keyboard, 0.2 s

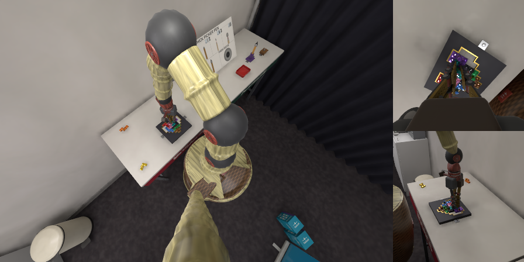R -169 852 419, 0 100 0, 98 -1 -19, 11. Camera 892, 0 93 37, 100 0 0

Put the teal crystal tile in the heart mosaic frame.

> z15
